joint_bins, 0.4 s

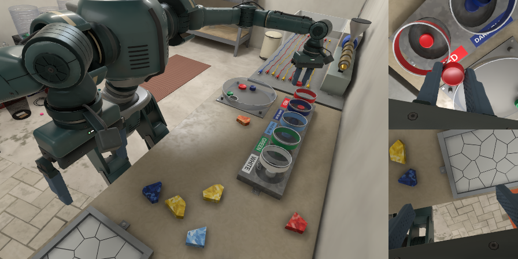R joints 108 88 -84 125 -75 110 -141, 305 -373 256, 0 0 -100, 1 -100 0, 110. L joints 86 62 -83 73 88 -94 -42, 507 458 149, -1 -2 -100, -79 -62 2, 29. Torso joints 393. Base. Camera 571 -520 585, -37 68 -64, 85 53 7

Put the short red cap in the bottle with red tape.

128 128 128 129 128 128 128 255 112 98 128 63 122 147 106 60 129 128 128 128
